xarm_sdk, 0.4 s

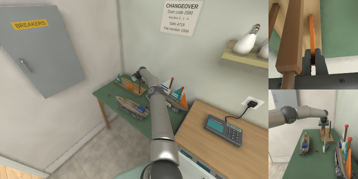R 853 -140 943, 49 28 -83, -49 87 0, 7. Head -19 41. Camera 12 123 1607, 71 -24 -66, -32 -95 0
arm.set_servo_cartesian([853.4, -140.2, 942.6, -180.0, 34.0, -150.4])
arm.set_gripper_position(55)
head.move(-18.6, 41.3)

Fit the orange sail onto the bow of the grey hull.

arm.set_servo_cartesian([853.4, -140.1, 961.3, -179.8, 33.9, -150.3])
arm.set_gripper_position(0)
head.move(-18.7, 41.3)
